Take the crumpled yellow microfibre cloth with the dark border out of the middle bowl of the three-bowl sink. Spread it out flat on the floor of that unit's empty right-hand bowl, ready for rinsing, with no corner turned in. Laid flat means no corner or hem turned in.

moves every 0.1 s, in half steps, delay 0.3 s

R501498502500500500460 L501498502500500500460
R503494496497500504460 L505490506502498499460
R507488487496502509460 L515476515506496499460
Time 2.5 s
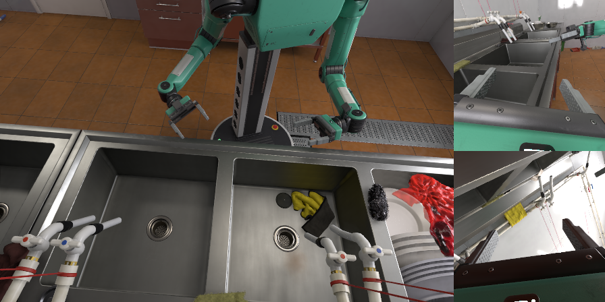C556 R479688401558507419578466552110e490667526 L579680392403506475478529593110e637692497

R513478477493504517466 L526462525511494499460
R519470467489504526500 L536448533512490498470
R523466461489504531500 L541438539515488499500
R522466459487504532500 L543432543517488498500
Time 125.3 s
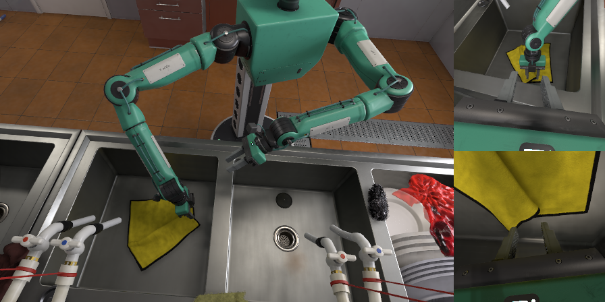C556 R475761343529596494489509599040e420648408 L509682358421557477492528596040e640634399

R516496478507520483500
R512494485504514487500
R506498495503508492500
hold
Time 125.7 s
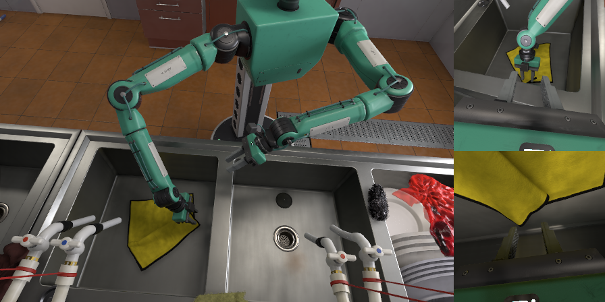C556 R478760337543590495508502600040e423651405 L509682358421557477492528596040e640634399

hold
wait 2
R503504496502498504518
R503510489502496508500
R504520487500494509500
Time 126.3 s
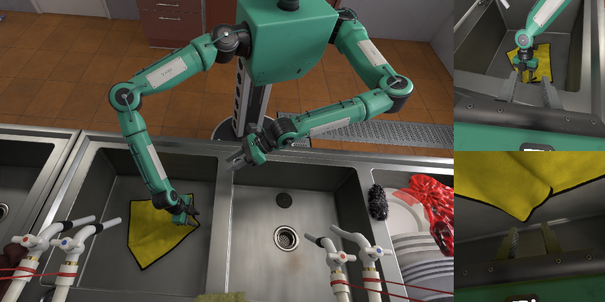C556 R480760335547588494513500599040e424652404 L509682358421557477492528596040e640634399

R503526489499496507500
R502528495500498504500
R502526499
R500520500
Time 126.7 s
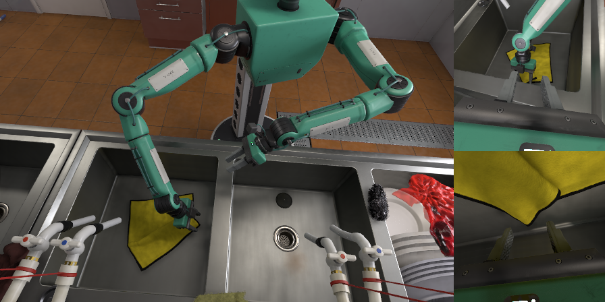C556 R480764333543590496510499599058e426654401 L509682358421557477492528596040e640634399

R500514500
hold
hold
hold
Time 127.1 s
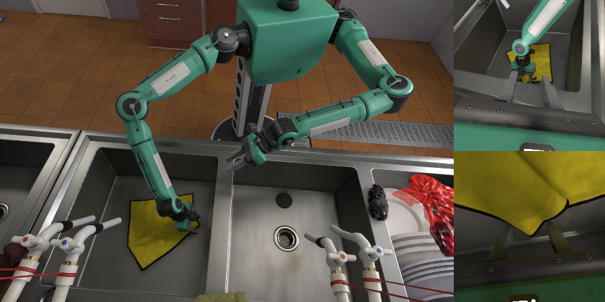C556 R480769332542591496510499600058e429657399 L509682358421557477492528596040e640634399

R502496504500500500460
R504496503497500499460
R503498501497500499460
R501498502500500500490
R501498502500500500494
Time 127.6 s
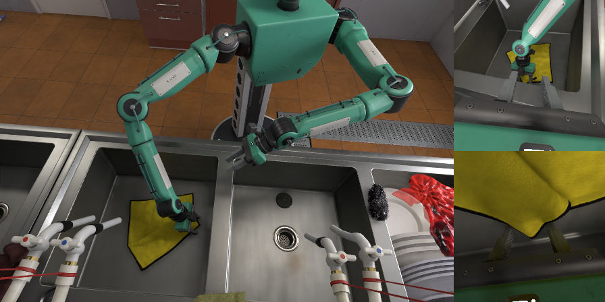C556 R480770332542591496510499600042e429658399 L509682358421557477492528596040e640634399

R501496502500500500490
R501496502500500500493
R501496502500500500495
R501498502
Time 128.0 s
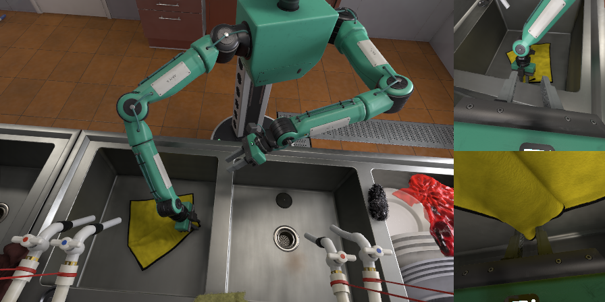C556 R480770332542591496510500599013e429658399 L509682358421557477492528596040e640634399

hold
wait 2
R497482499498504501500
R494466497498508501500
R486448491498514501500
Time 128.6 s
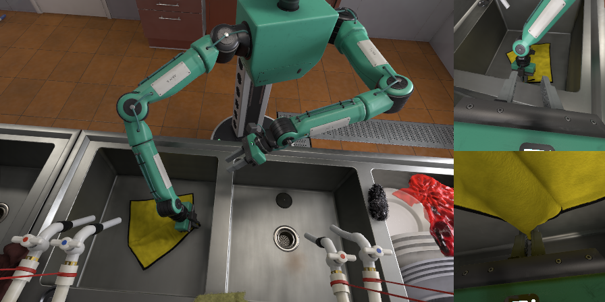C556 R480770332542591496510500599006e429658399 L509682358421557477492528596040e640634399

R485438490497516499500
R482430487497518499500
R484428486497520499500e482464516
R484428486497520499500e480466522
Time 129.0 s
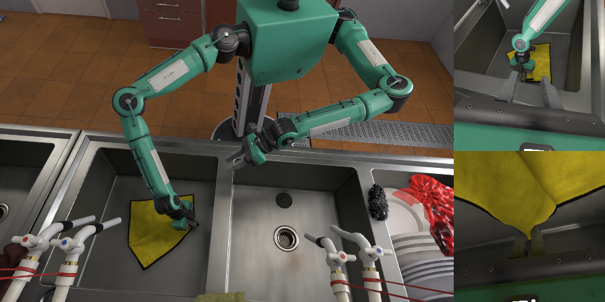C556 R478761330541591491519502598006e425653403 L509682358421557477492528596040e640634399

R485432488497518499500e483476520
R485444492500514500500
R490458494500510500500
R496478497500506500500
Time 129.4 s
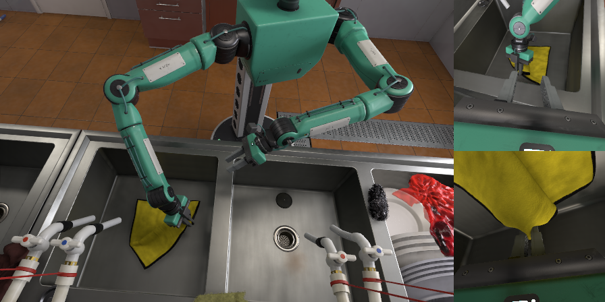C556 R474748327540590484531503595006e421647406 L509682358421557477492528596040e640634399

hold
hold
hold
R503510492500506500500
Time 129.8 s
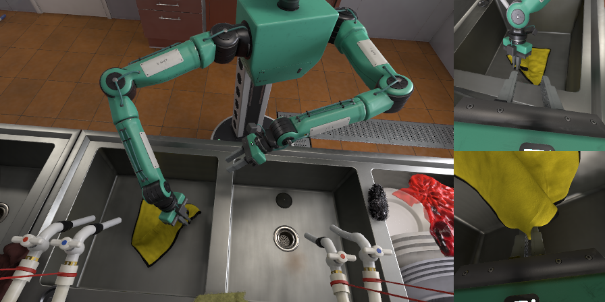C556 R472741326539590482537503593006e419644410 L509682358421557477492528596040e640634399

R503524480502510499500
R505540470503514501500
R507554467503516501500
R508562471503510501500
R505564479
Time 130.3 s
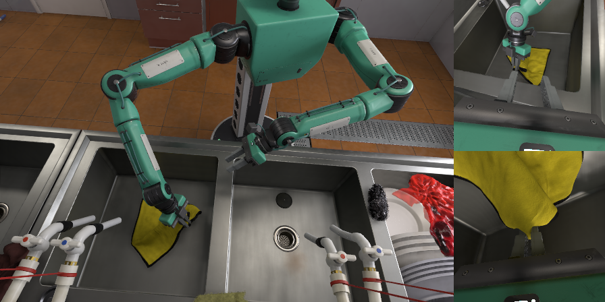C556 R473744324539590481540502592006e420645408 L509682358421557477492528596040e640634399

R505564484
R507562487e535538468
R506550490e530532475
R503536494e523528483
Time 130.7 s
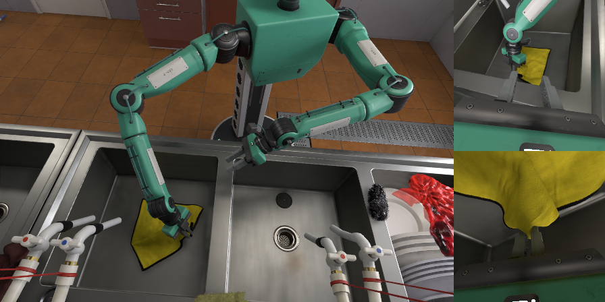C556 R474758317537591480546500589006e429654398 L509682358421557477492528596040e640634399

R501518497e515518490
hold
hold
R501496502
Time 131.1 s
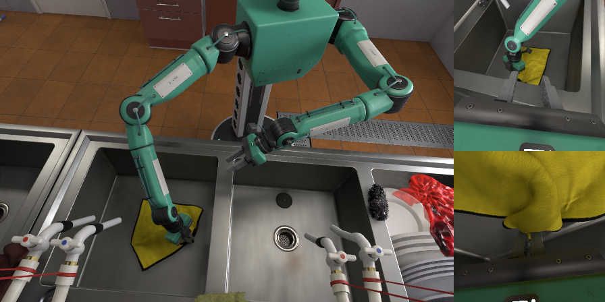C556 R475768315537591480546500589006e432659395 L509682358421557477492528596040e640634399

R501496502500500500540
R501498502500500500540
R501498502500502500540
R501496502500502500527
R501496502
